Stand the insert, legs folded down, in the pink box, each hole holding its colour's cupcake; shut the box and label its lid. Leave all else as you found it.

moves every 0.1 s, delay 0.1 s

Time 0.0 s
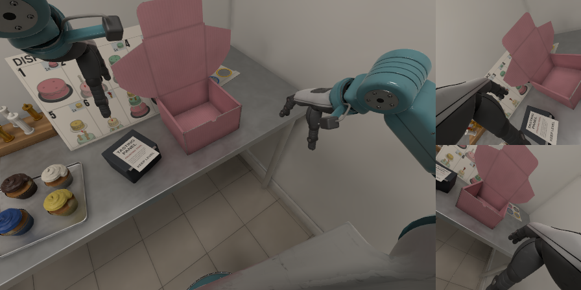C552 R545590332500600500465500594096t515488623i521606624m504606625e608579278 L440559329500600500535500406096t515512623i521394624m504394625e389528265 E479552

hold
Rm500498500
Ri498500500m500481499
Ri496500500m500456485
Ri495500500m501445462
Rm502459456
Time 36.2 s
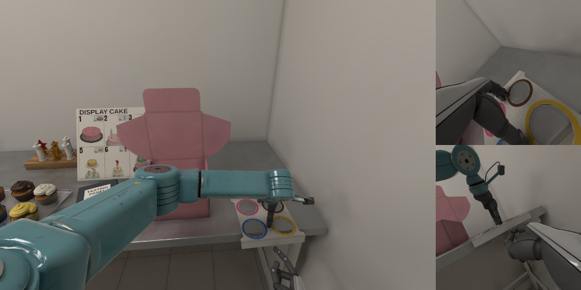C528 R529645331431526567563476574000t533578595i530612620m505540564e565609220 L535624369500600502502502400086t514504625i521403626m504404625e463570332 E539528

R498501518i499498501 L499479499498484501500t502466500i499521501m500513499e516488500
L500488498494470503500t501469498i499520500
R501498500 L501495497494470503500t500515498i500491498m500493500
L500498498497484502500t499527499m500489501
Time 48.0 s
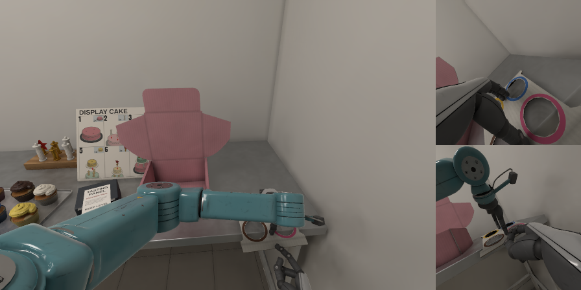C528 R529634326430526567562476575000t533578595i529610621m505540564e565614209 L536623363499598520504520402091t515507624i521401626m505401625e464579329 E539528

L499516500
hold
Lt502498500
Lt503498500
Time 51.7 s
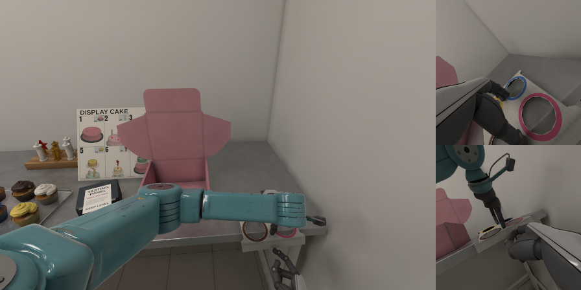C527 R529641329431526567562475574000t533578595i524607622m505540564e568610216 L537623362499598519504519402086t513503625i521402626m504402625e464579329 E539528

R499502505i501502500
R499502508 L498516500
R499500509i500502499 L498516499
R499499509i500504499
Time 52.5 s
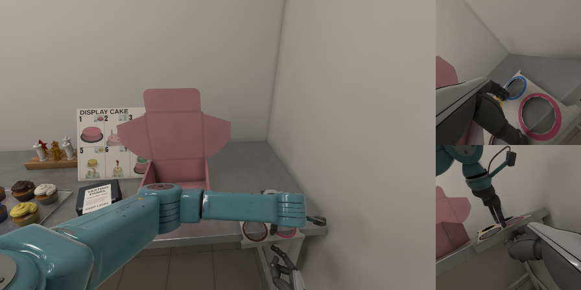C527 R529641332431526567563476574000t533578595i525607622m505540564e566609219 L537623362499598519504519402086t512502625i521402626m504402625e464579329 E539528

Ri504506498
Ri504506498
Ri505506497
hold
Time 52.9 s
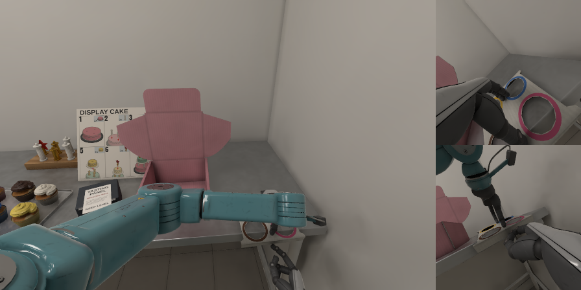C527 R529641332431527567563476574000t533578595i527609622m505540564e566609219 L537623362499598519504519402086t512502625i521402626m504402625e464579329 E539528

Ri505506497
R499497504i505506497
R499496506i505506498
R499495507
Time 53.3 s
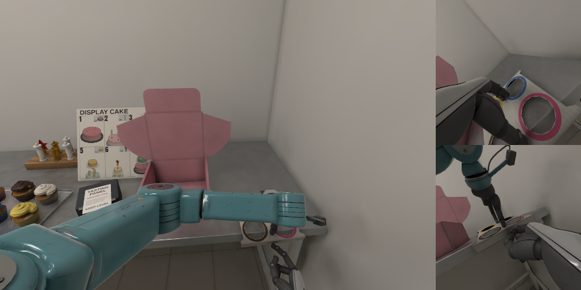C527 R529641332431527567563476574000t533578595i529610621m505540564e566609220 L537623362499598519504519402086t512502625i521402626m504402625e464579329 E539528

R499494508
R499493507
R499493506i504506497
R499494505i504507497
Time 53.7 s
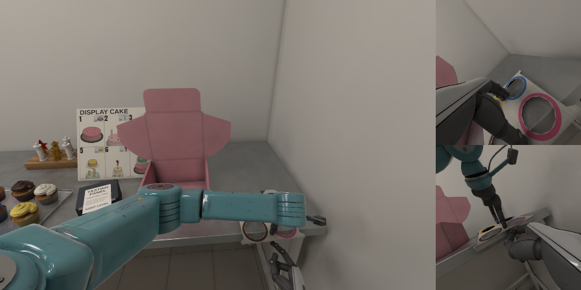C527 R528640333430527567562477575000t533578595i529610622m505540564e566609220 L537623362499598518504518402086t512502625i521402626m504402625e464579329 E539528

hold
hold
R500501499i504506497 L497515502
R500505495i504505497 L497515504
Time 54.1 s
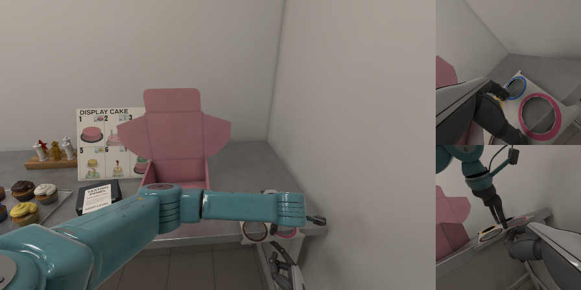C527 R528640333430527567562477575000t533578595i529611622m505540564e566609220 L537623362499598518504518402086t513503625i521402626m504402625e464579329 E539528

R502506489i504505497 Lt503503500i500499500m500498500
R502506487i503504497 Lt502502500i500498500m500497500
R502511490 L497509500t502502500i500497500m500496500
R500515498i497496502 L498502500t502499500i500502500m500503500
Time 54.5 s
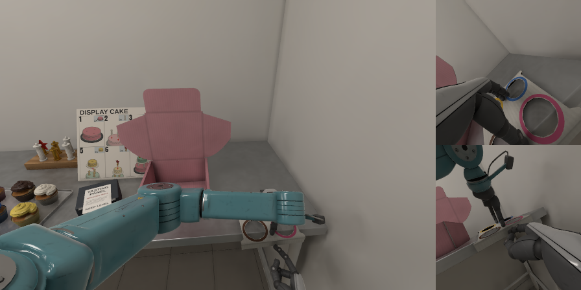C527 R529643328430526567562476574000t533578595i533615618m505540564e567610217 L536623363499598518504518402091t514506625i521399626m505400625e464579329 E539528

R499512512i496495503 L498489501t501497500i500504500
R497506522 L499478501501502501500i500501500m499500500
R498501517 L498481503498514500500t500497499
R499500507i500499500 L497492504494527500500t500499500i500495498m500497500e468487511
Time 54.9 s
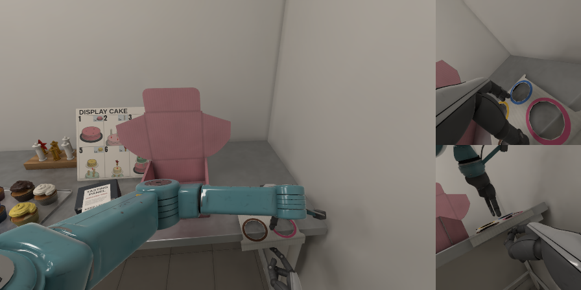C528 R528646334430526567562476575000t533578595i529611621m505540564e563606225 L535617363499598518496518402084t515503625i521405627m504401625e461577330 E539528

R500496501i500499500 L496497505491533501500i500495498
R500490500 L497498505491534502500t500494501m500503500
R500488500 L498499505491534503500t501479501i500504501m500508500
R500487500 L498499505492531503500t500501499i500496498m500503500
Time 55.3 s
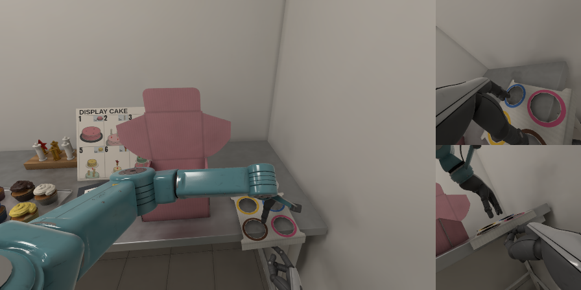C528 R528642334430526567562476575000t533578595i529610621m505540564e565607223 L534616364501600505450505414075t515495625i521406628m504404625e448571334 E539528

R500487500 L499498504495520502500t500507499i500495498
R500488499 Li500494498
R501492499e503501497 Li500495498
Re503499500
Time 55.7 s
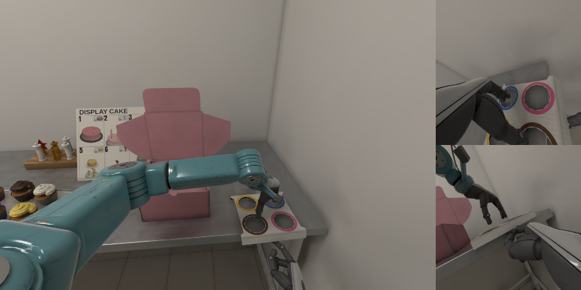C528 R528638334430527567562476575000t533578595i529610621m505540564e566608220 L534615365500600500435500424082t515502625i521406627m504404625e446569334 E539528

hold
Lt500488501i500498500m500504500
Lt500501500i501493498m500499500
Lt500502500i501496498m500499500
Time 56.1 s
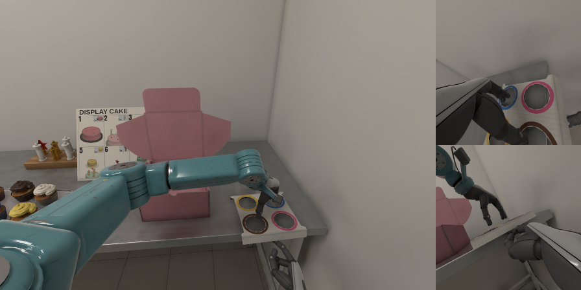C528 R528638334430526567562476575000t533578595i529610621m505540564e566608220 L534616365500600500435500424077t515496625i521403627m504406625e446569334 E539528

R499500500 Lt500506499i500499498
R499500499 Li500503499
Lt500491501i500504501m500503500
Lt500501500i500501500m500499500
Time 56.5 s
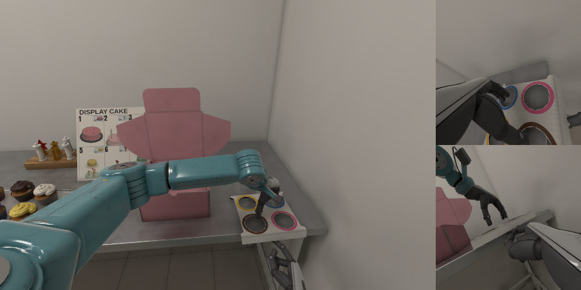C528 R528638334430526567562476575000t533578595i529610621m505540564e566608220 L534616365500600500435500424081t515500625i521404625m504405625e446569334 E539528

Lt500502500m500499500
Lm500499500
hold
L499505501499500499500
L498512504498500498500
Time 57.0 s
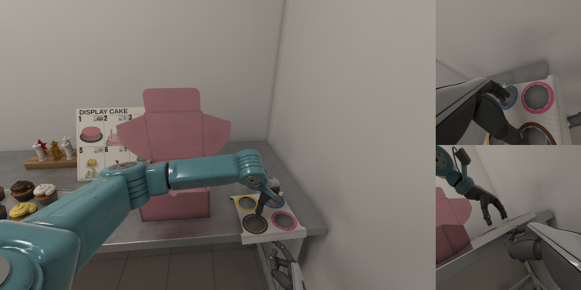C528 R528638334430526567562476575000t533578595i529610621m505540564e566608220 L534616365500600500435500424083t515502625i521404625m504404625e445570334 E539528

L498515505
L499512503
L500509501
L500508500
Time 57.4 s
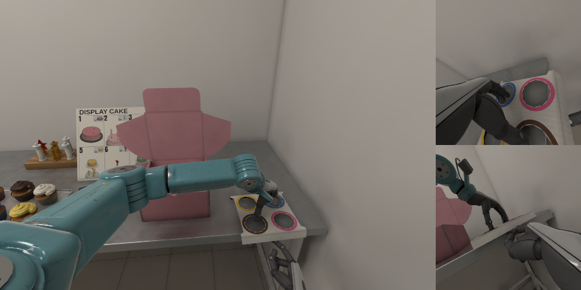C528 R528638334430526567562476575000t533578595i529610621m505540564e566608220 L533621366502600498435500424083t515502625i521404625m504404625e445572333 E539528

L500506500
hold
hold
Lt500499500i500503500m500503500
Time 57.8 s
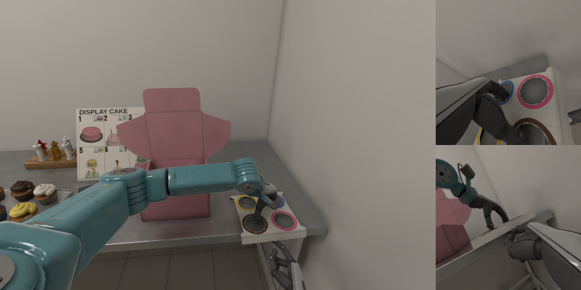C528 R528638334430526567562476575000t533578595i529610621m505540564e566608220 L533623366502600499435500424083t515502625i521404625m504404625e445572333 E539528

Lt500493500i500509500m500508500
Lt500490500i500513500m500512500
Lt500490500i500512500m500512500
Lt500491500i500505500m500505500
Lt500502500i500501500m500500499
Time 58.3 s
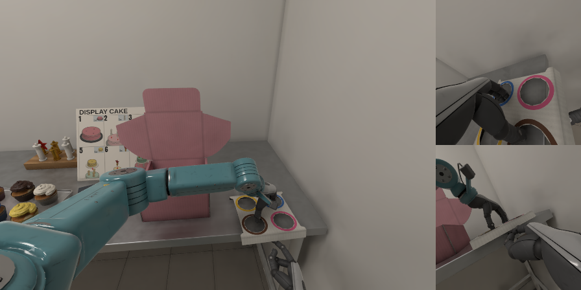C528 R528638334430526567562476575000t533578595i529610621m505540564e566608220 L533623366502600498435500424062t515494625i521416625m504416625e445572333 E539528

Lt500498500i500503500m500500499
Lt501494500i500506500m500502500
Li500505500
Lt500493500i500505500m500503500
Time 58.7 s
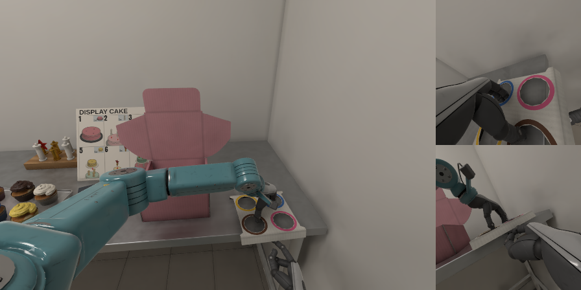C528 R528638334430526567562476575000t533578595i529610621m505540564e566608220 L533623366502600498435500424061t515493625i521418625m504416625e445572333 E539528

Lt500492500i500506500m500503500
hold
hold
L500491500
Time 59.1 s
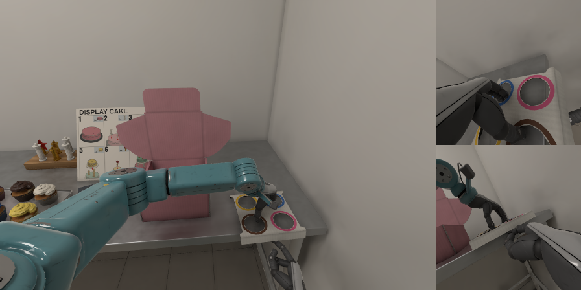C528 R528638334430526567562476575000t533578595i529610621m505540564e566608220 L533623366502600498435500424059t515493625i521418625m504418625e445572333 E539528

R500500499 L500481500e498489504
R501499492500500498500 L499470501
R502499484500500496500 L495463501500500500500
R505499478500499494500 L490457503502501499500
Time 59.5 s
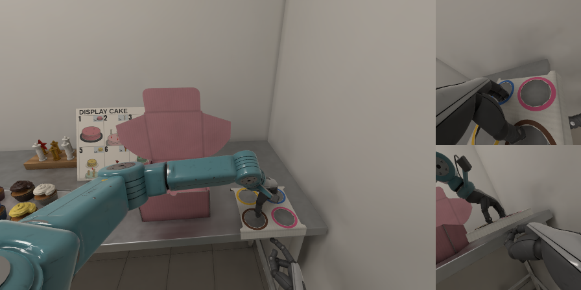C528 R528637332431528567562475575000t533578595i529610621m505540564e566611215 L533614367502600499435500424059t515492625i521418625m504419625e444567335 E539528

R507500475500499493500 L483456505504501498500
R509501475500499494500 L477458506505500498500
R509501476500499494500 L472460507505500498500
R509501478500499494500 L468464508505500498500
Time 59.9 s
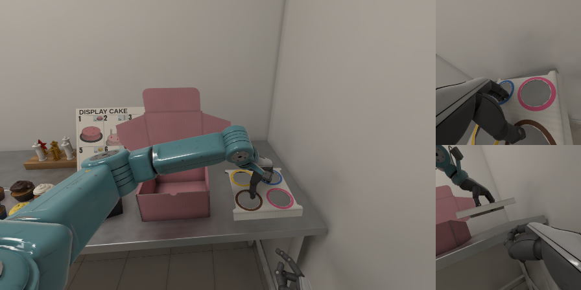C528 R531638322433534566558470575000t533578595i529610621m505540564e566615203 L525596369505600504435506424059t515492625i521418625m504419625e434560335 E539528

R509502479501499494500 L465467509505500498500
R510502481501500494500 L462471509505500498500
R510501482500500494500 L460474509505500499500e464483489
R509501483500500495500 L457477509504500499500
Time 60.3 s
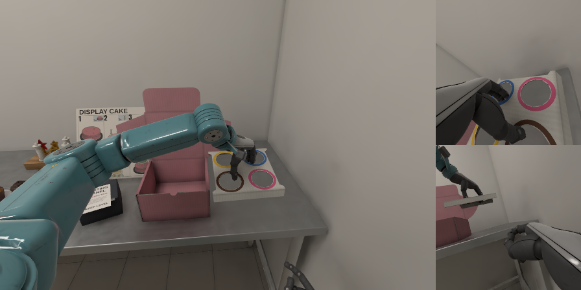C528 R535639313436540565555464576000t533578595i529610621m505540564e566617193 L510582373508599512435514425059t515492625i521418625m504419625e419554332 E539528

R509501484501499495500 L456479509504500498500
R509501485501499495500 L455484509505499498500
R509500486500500494500 L454486509505499498500
R507499486500500494500 L453489509505500498500
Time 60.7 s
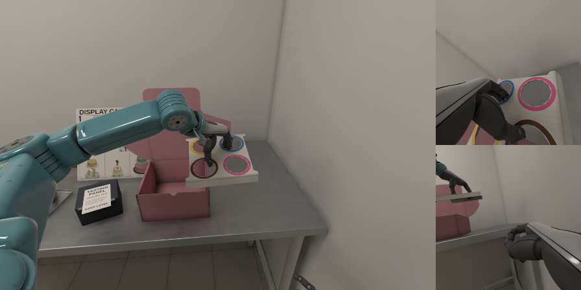C528 R539639306439545565551459576000t533578595i529610621m505540564e569616186 L491574377510598519436521426059t515492625i521418625m504419625e402548323 E539528

R507498487501500494500 L452492508505500498500t502492500
R508498488501500494500 L452497508505499498500
R507497489501500493500 L452501507506499498500
R505496491501500491500 L454507506508499497500
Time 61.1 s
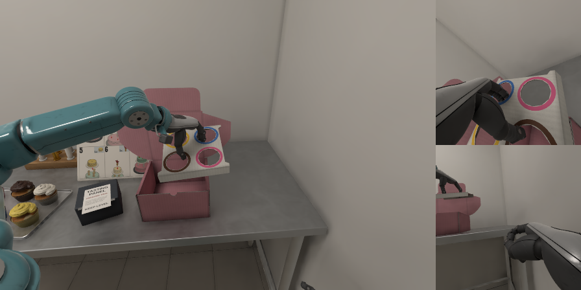C528 R543639301443550566547454575000t533578595i529610621m505540564e568616180 L471571381513595527438529427059t516492625i521418625m504419625e388541309 E539528

R504496493502501490500 L460512505509499496500e479486466
R503498496501501493500 L476510503506500498500e488495480
R501499499500500497500 L492504501503500499500
hold
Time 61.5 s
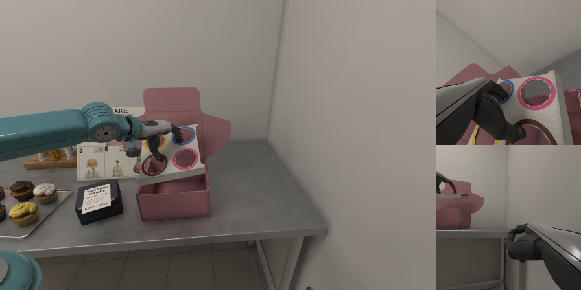C528 R545638298450555567542448574000t533578595i529610621m505540564e565617177 L458575383517592537439539431059t516492625i521418625m504419625e382537299 E539528

R500501500
hold
hold
L498502503499501498500
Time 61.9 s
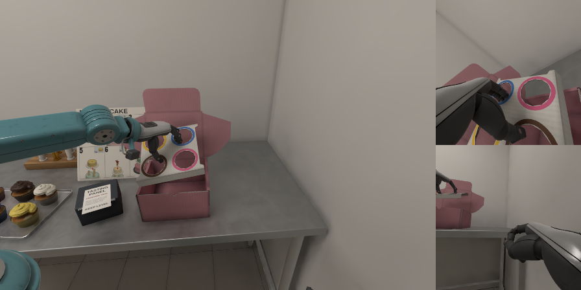C528 R545638298450555567542448574000t533578595i529610621m505540564e565617178 L458575383517591537440539431059t516492625i521418625m504419625e382537299 E539528

L495505506499502495500t500493500
L493507507499502493500
L493508507500502493500
L496513505500501496500
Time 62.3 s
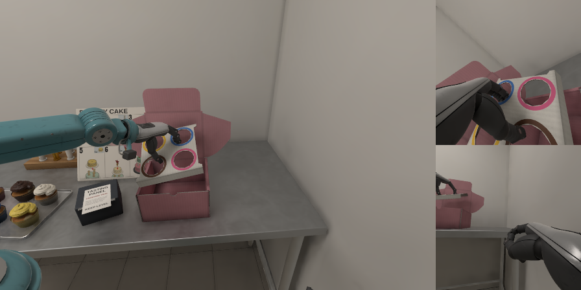C528 R545638298450555567542448574000t533578595i529610621m505540564e565617178 L457577385525590535441543432059t515492625i521418625m504419625e382537299 E539528

L498519502
L500523500
L500524500
L500524500
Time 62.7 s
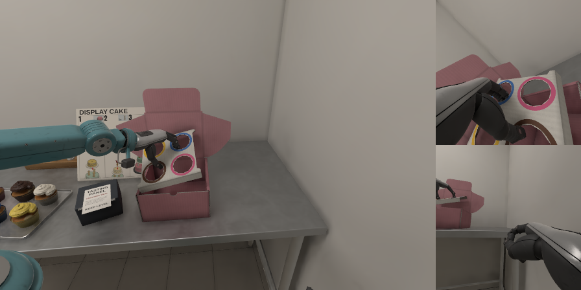C528 R545638298450555567542448574000t533578595i529610621m505540564e565617178 L456585386527590535441544432059t515492625i521418625m504419625e383538300 E539528

L501523500500500501500
L505517501498500507500
L508511501496500514500
L511509501495500517500
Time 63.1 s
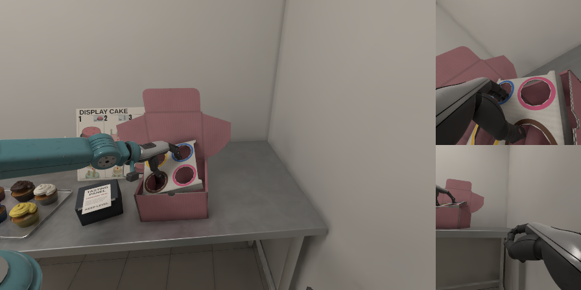C528 R545638298450555567542448574000t533578595i529610621m505540564e565617178 L457593386521592533439539431058t515492625i521418625m504419625e385541304 E539528

L510508500495501516500
L506507497495501510500
L502506494495500504500
L500506496494500499500
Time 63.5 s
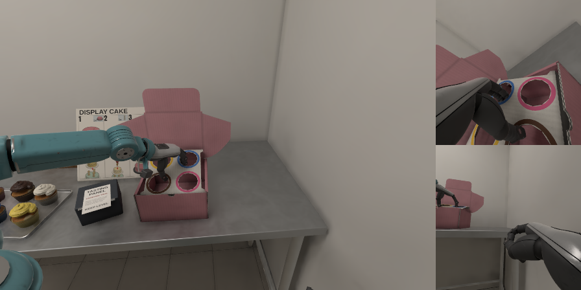C528 R545638298450555567542448574000t533578595i529610621m505540564e565617177 L459597385504596526432522430058t515492625i521418625m504419625e388543308 E539528

L499506500492501496500
L499507504491501494500
L498507504491500494500
L498507504491500494500
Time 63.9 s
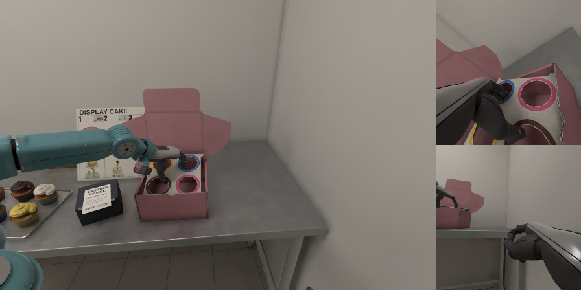C528 R545638298450555567542448574000t533578595i529610621m505540564e565617177 L459600385509598515433517428058t515492625i521418625m504419625e389543310 E539528

L498507504491500495500
L500512504490500499500t500492500i499507500m500502500
L501518504490500504500
L502521505490501506500
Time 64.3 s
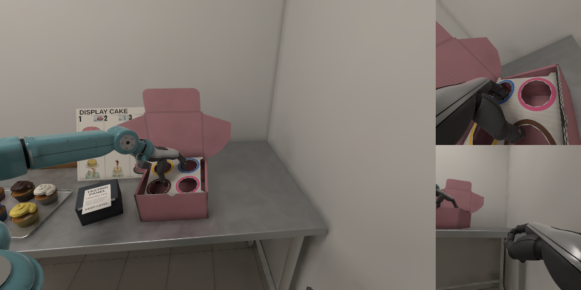C528 R545638298450555567542448574000t533578595i529610621m505540564e565617178 L459604386513599501433510426056t515490625i521419626m504420625e393546314 E539528

L502520505491501506500i500507499m500502499
L501518504494500504500
L500516502
L500515500
